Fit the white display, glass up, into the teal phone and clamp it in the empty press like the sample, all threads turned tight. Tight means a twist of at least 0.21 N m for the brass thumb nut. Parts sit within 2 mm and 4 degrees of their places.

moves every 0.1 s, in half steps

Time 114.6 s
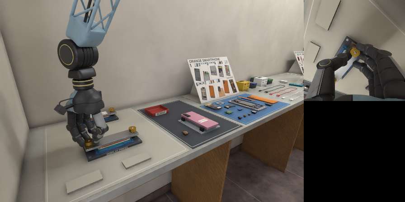C519 R448577372500600499416501554016t500481674i530512676m500520678r470506674e513420336

R498498493500618500500
R498498493500618500500
R495498493500618500500
R494498495501616499500
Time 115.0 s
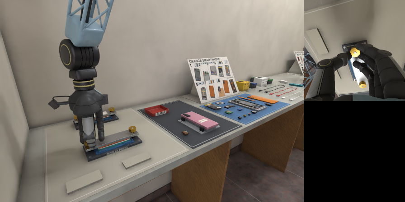C519 R449577369500600498481502598016t500481674i530512676m500520678r470506674e506418325

R494498495501616499500
R493498496500616500500
R491498498500616500500
R491498498500614500500
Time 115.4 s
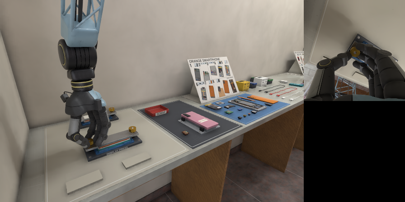C519 R448577367501600498557501582016t500481674i530512676m500520678r470506674e499420314

R490498499503610500500
R492498500503608500500
R493498502500608500500t500520492i500495499m500483494
R492498503500608500500
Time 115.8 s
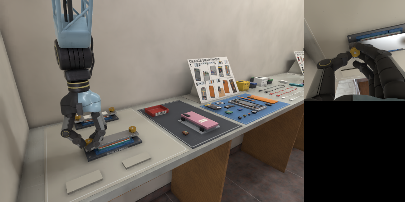C519 R447577366501600499598500521016t500481674i530511675m500520678r470506674e492423303

R494498503500600500500
R497498503500588500500
R497500503500568500500m500481493
R500500503500548500500t500519491i500499499
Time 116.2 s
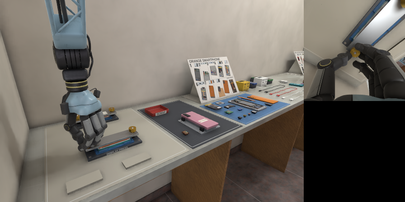C519 R445577367501600498594499467017t500481675i530509675m500521678r470506674e487427297

R503498500501530501500
Rt500519492i500501500m500479492
hold
R504500498
hold
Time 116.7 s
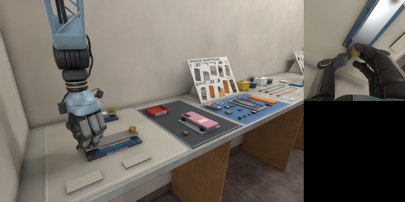C519 R445577367500600499588499453019t500480675i530508675m500523679r470506674e487428296

R504500498501520499500
R501500499501544499500
R501500499500558500500i500503501
R501498499500554500500
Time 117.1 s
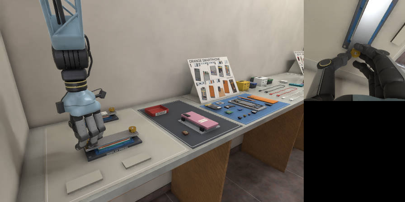C519 R444577368501600499580499439019t500480675i530507675m500523679r470506674e485430293

R501498496500536500500t500510496i500503501m500488496
R501500496500518500500t500499500i500501500m500500501
R501500496m500501500r500501500
Ri500500499m500502500
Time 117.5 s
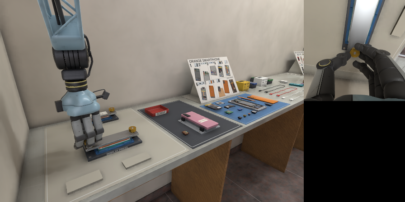C519 R445577368500600499566499425021t500478676i530508675m500522679r470506674e484431292

R500500497t500500499i500501500m500503500r500502500
Ri500502500m500503500r500502500
Rt500496500i500506501m500506500r500506501
Rt500494500i500516502m500506500r500514503
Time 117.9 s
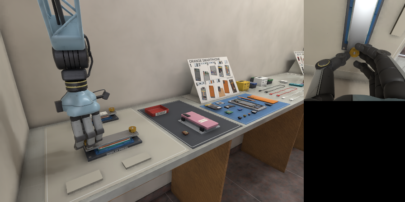C519 R445577368500600499566499424027t500476675i530510675m500526679r470509674e484431291

Rt500493500i500519502m500503499r500515503
Rt500496500i500513502m500499500r500512503
Rt500500501i500504502m500497500
Rt500501500i500500501r500503501
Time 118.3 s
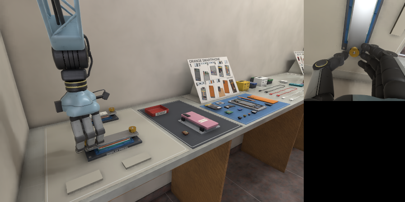C519 R444577368500600499565499424034t500470676i530527678m500528678r470524677e484431291

hold
Rt500501500i500499500
Rr500501500
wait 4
R501498501
hold
hold
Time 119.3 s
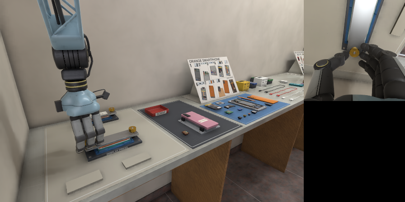C519 R445577368500600499565499424031t500472676i530526678m500526678r470526678e484431291

hold
R500486500
R501470501
R504450501500496500500
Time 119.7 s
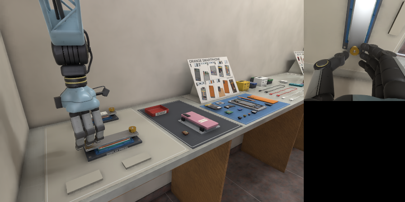C519 R445573368500600499565499424031t500472676i530526678m500526678r470526678e485429291

R508438500500490500500t500498500i500502500m500502500r500502500
R524432500500474500500t500495500i500505500m500505500r500506500
R548438501500458500500t500491500i500509500m500508500r500509500
R578448501500444500500m500507500r500508500
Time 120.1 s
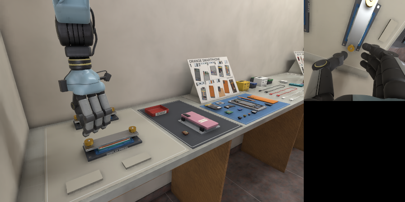C519 R450562368500600499577499436040t500468676i530530678m500531678r470531678e491418290

R600458500500436500500i500505500
R612464499499430499500
R612464499500428497500
R606466499500432497500
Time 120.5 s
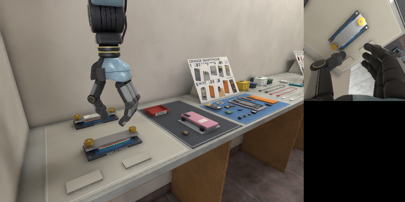C519 R473553367500600500599500486049t500463676i530535678m500535678r470535678e506401295

R599470498500438500500
R584474500499452499500
R569478501499468499500
R547486499500482497500
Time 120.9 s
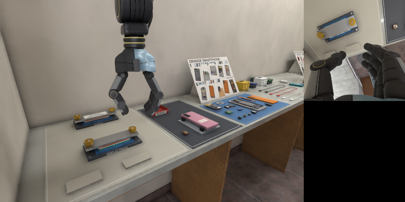C519 R490548367500600499599500517049t500463676i530535678m500535678r470536678e520390300

R530492497
R513496501
R504498501
hold
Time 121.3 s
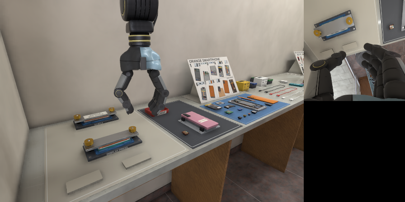C519 R492547367501600499598500518049t500463676i530535678m500535678r470536678e522389300

hold
hold
hold
hold
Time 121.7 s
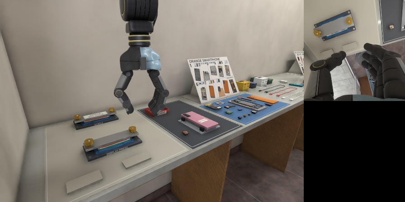C519 R492547367501600499598499518049t500463676i530535678m500535678r470536678e522389300

hold
hold
hold
hold
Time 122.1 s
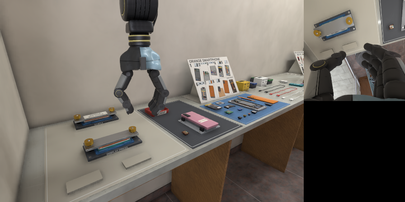C519 R492547367501600499598499518049t500463676i530535678m500535678r470536678e522389300

done
